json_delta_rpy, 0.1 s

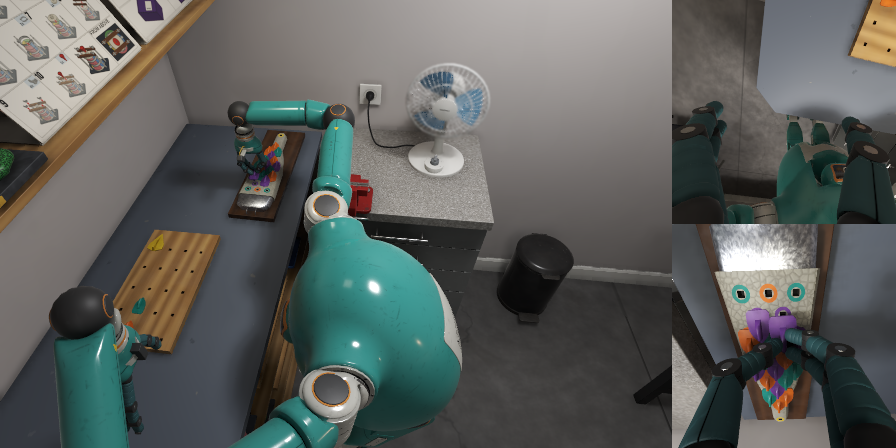R 325 -624 102, -1 -11 -99, 99 -16 1, 1, tips 0 -9 146, 12 9 147, -12 9 147. L 400 189 282, 0 0 -100, 0 -100 0, 126, tips 0 75 145, 12 -74 147, -12 -74 147. Base. Camera 53 495 1002, 0 -69 -73, -100 2 -2

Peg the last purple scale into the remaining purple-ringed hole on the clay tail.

{"right": {"grip": 0.00}}
